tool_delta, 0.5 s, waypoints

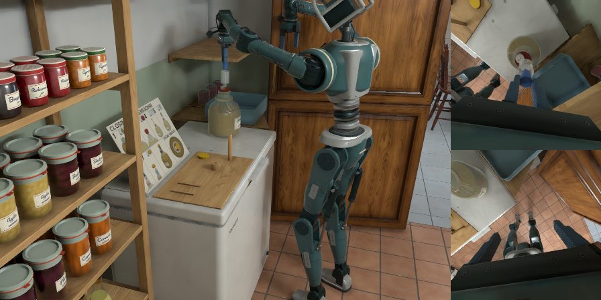R 329 374 2203, 0 100 0, 67 0 74, 110. L -2 427 2127, 0 100 0, -26 0 96, 24. Base. Camera 817, 0 40 92, 100 0 0

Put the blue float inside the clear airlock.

R500500500 L500499524500500500494
